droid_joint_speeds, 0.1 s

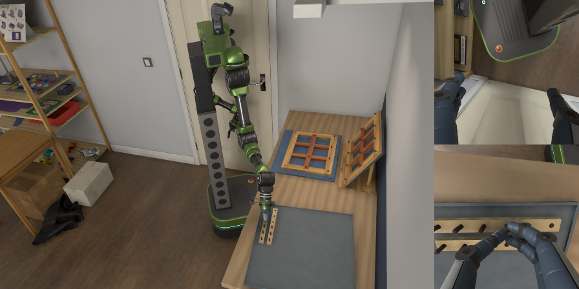R joints 86 12 83 -17 -59 -154, 86 -746 824, 0 1 -100, 32 95 1, 0, tips 0 -7 145, 12 10 147, -12 5 145. L joints -24 -41 103 1 -98 1, 90 215 684, 7 -3 -100, -92 39 -7, 126, tips 0 75 145, 12 -74 147, -12 -74 147. Torso joints 670. Base. Camera -142 -1860 2205, 2 80 -60, 98 -13 -13

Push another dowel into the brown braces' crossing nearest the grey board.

[0.00, 0.01, 0.17, 0.03, -0.18, -0.06, 1.00, 0.000, 0.000, 0.000, 0.000, -0.011, -0.009, 0.000, 0.000, 0.000, 0.00, 0.00, 0.00, 0.00, 0.00, 0.00, 0.00, 0.000, 0.000, 0.000, 0.000, 0.000, 0.000, 0.000, 0.000, 0.000, 0.000, 0.000, 0.000, 0.00]
